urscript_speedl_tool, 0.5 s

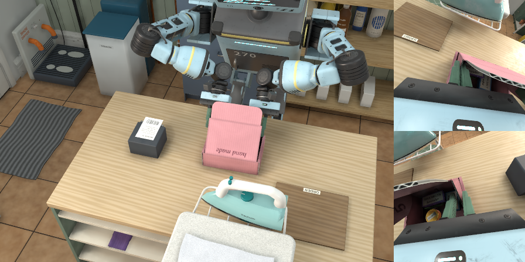R 6 1234 1186, -21 62 -75, -95 5 31, 16. L 187 1223 1124, -17 61 -77, -98 -6 17, 2. Base. Camera 1363, -3 73 68, 100 4 0

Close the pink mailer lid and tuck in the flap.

speedl(in_tool([0.001, 0.002, -0.054, 0.00, 0.00, 0.01]), a=5) # right
rq_move(219) # right
speedl(in_tool([0.000, 0.000, 0.002, 0.00, 0.00, 0.00]), a=5) # left
rq_move(255) # left
set_base([0.000, 0.000, 0.000])
